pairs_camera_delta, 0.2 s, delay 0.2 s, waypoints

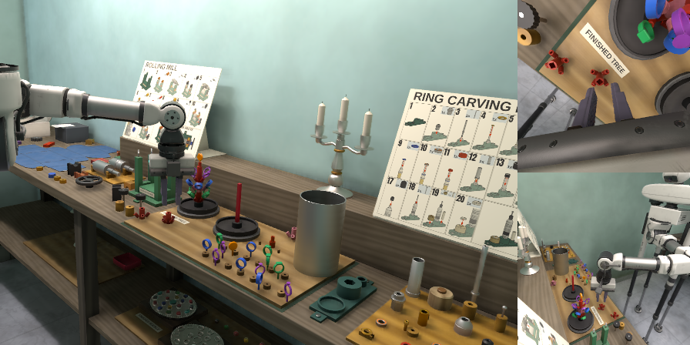R -230 73 1129, -6 96 26, 95 -2 32, 23. Camera 461, 7 -96 -27

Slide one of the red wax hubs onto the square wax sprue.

position x=-6 y=+3 z=+3 rotation rx=+0.5 ry=-2.5 rz=-0.3
